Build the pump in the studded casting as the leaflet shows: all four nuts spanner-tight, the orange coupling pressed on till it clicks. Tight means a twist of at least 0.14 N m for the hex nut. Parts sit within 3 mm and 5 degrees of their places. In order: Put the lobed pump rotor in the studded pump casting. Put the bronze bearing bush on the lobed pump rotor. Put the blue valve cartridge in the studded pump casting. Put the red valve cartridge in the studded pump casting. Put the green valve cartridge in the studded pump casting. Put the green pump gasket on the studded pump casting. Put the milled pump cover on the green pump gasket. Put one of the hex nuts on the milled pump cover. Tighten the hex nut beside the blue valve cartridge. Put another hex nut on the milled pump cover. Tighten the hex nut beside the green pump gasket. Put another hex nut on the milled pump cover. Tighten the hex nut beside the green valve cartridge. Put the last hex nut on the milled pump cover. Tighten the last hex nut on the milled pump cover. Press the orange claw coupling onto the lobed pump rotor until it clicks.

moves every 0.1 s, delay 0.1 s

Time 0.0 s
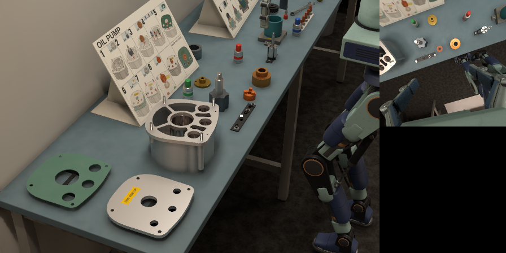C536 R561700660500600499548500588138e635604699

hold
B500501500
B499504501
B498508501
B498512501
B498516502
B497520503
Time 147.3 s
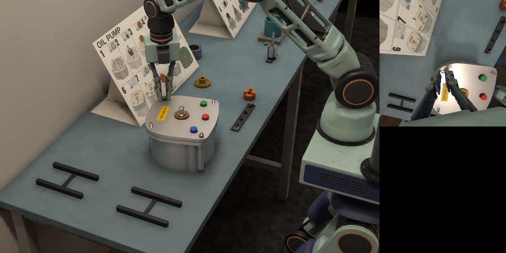C536 R476738615500600499600500506012e533628562

R501500500500502500500
hold
hold
R501500500500499499510
R501499500500499500509
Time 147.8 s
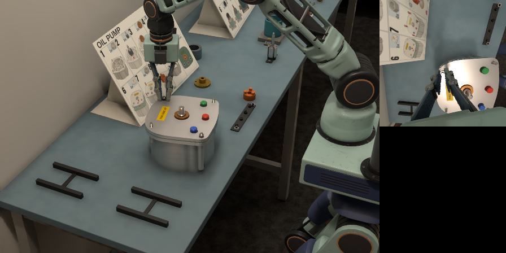C536 R476738615500600499600500495012e533628561

R500500499500500500500
R500501499500496500500
R500501500500477500500
R500500501500456500500
R501500500500446500500
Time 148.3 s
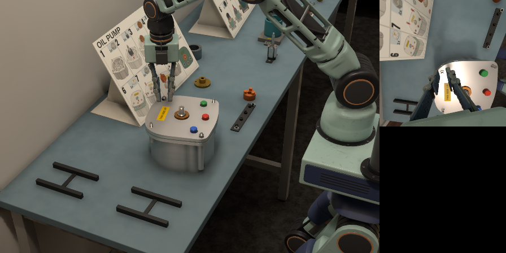C536 R476738615500600500599500510021e534627562

R500500500499445500500
R501500500499445500500e506496512
R500499501500445500500
R500499500500444500500
R500500501500445500500
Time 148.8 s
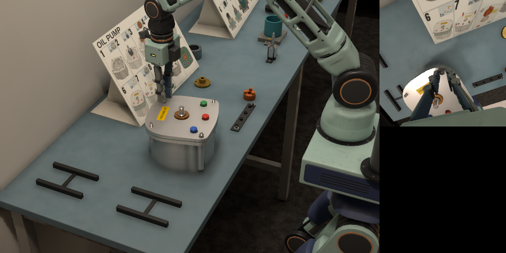C536 R477738615500600500543500590021e538625569

R500501501500445500500
R500500500499444500500
R500499500499444500500
R499500501500444500500
R499500501500445500500
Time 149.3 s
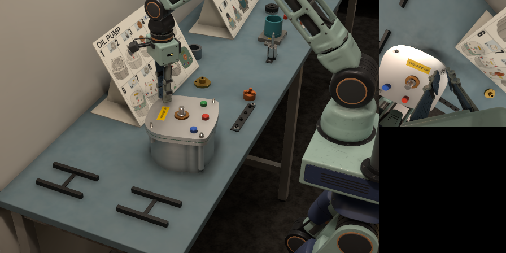C536 R477738616500600499444500583021e542623578

R499500500500444500500
R500500500500445500500e505500510
R500500500500446500500
R499500499499445500500
R499500500499445500500
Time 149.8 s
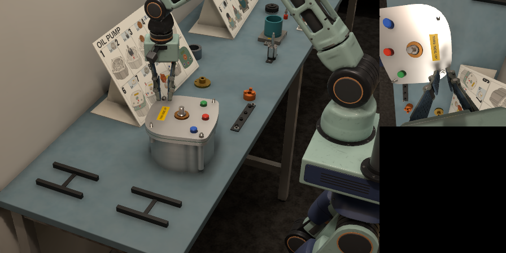C536 R477738616500600500400500494021e545623584

R500500500500445500500
R500500499500449500500
R500500499500465500500
R500500500500484500486
R500500500499497500500
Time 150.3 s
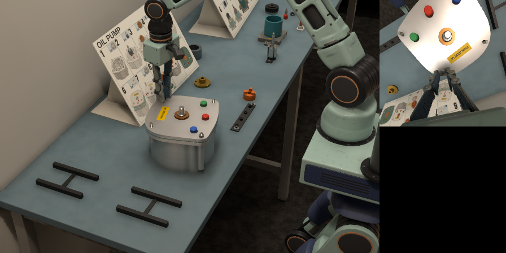C536 R476738616500600500444500417021e548624591

R500500500499502500500
R500501500500503500500
hold
hold
hold
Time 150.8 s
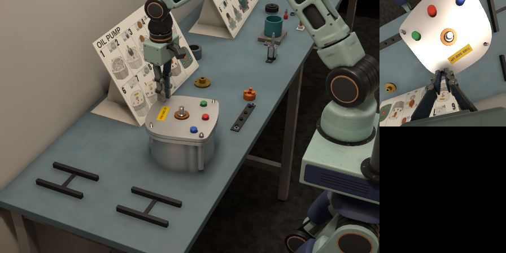C536 R477738616500600500445500416012e548624591

hold
R500501501500523500500
R500501501500545500500
R500501501500553500500e493498484
R500501501501554500500
R500501501501556500500
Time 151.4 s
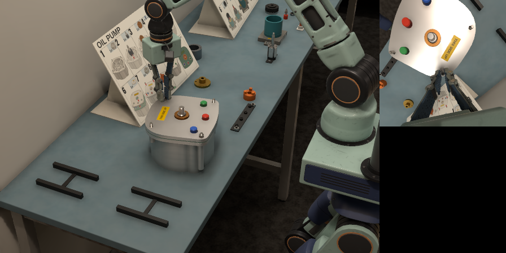C536 R477738616500600499411499455012e547624587

R501501501501556500500
R501501501501555499500
R501501501500555499500
R501501501500556499500
R502501501501554499500
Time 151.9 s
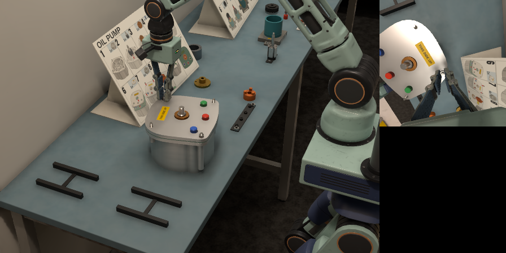C536 R476738615500600499416500554012e543623580

R502501501501554499500
R502501501501555500500
R502501501500555500500
R502501500500556499500e490504483
R502501500500555499500
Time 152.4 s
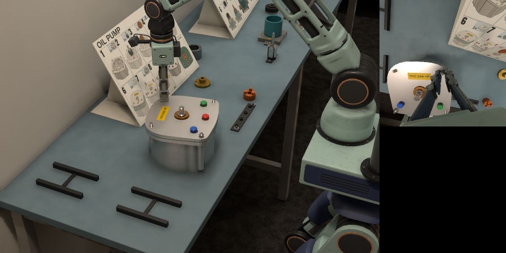C536 R476738615499600499502501600012e540624574

R502501500501555499500
R501501500501555499500
R501501500500556499500
R501501500500554499500
R501501499500555499500
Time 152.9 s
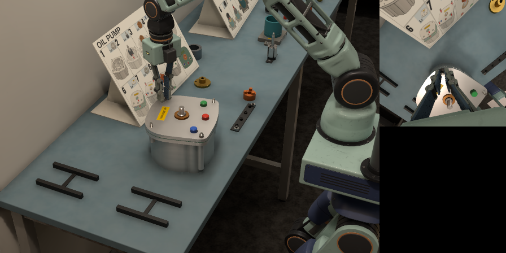C536 R476738615500600499587501550012e535626566

R500501499501555500500
R500501499501555500500
R500501500501554500500e489510484
R500501500500554500500
R499501500500554500500
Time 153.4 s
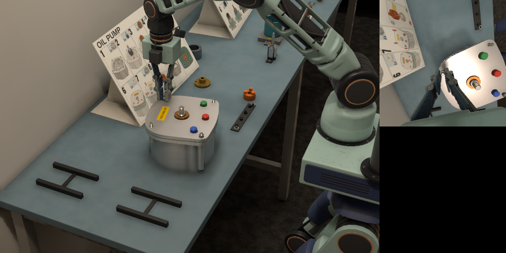C536 R476738615500600499587500451012e531630558

R499501500501555500500
R499501500501555499500
R499501501501550500500
R499501501500533500500
hold
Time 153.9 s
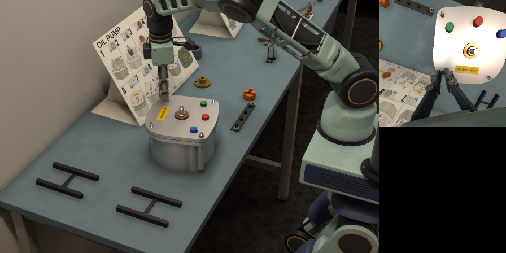C536 R476738615500600499507499400013e526636551

R499501501500503500500
hold
R499501501501501500510
R499501501500501500508
Re499502497
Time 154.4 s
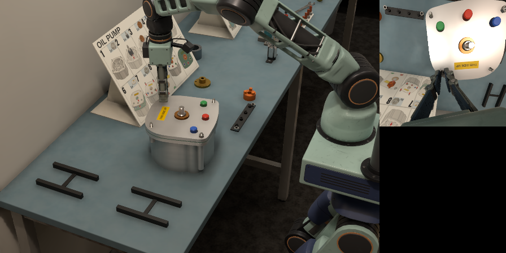C536 R476738615500600500496500400016e525636551

hold
R500499499
R500494499
R501486500501499500500
R503473501500492500500
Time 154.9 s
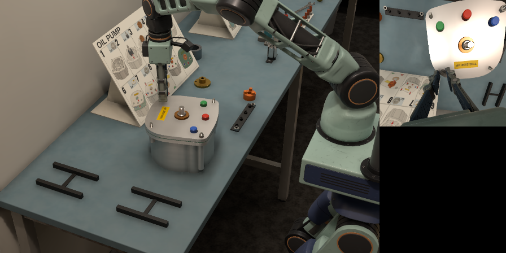C536 R476737615500600499496499400021e525636551

R507465503500482500500
R516472509500468500500
R524484512499456500500e520479512
R530497515499452500500
R533505517500449500500
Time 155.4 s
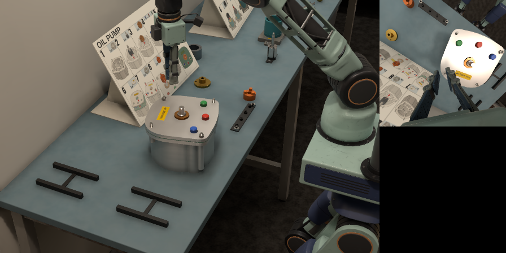C536 R484724619500600500548500412021e534627553

R536511518500448500500
R539514520500448499500
R540515521500448499500
R539515520500449499500
R540515520500449500500
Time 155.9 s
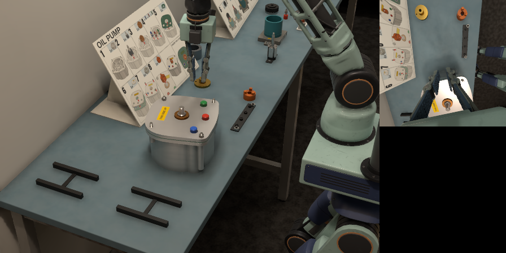C536 R504731630500600500599500489021e545618565

R541515521499448500500e516495523
R541515521499448499500
R539516520500449499500
R539515521500449500500
R539515521500448500500
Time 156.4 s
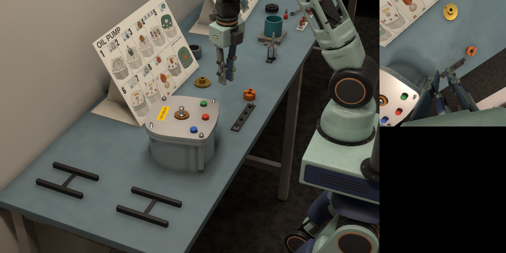C536 R526739641500600500566500575021e555615578

R536516520500449500500
R533518518500449500500
R529521516500451500500
R526526514500453500500
R519532510500460500500
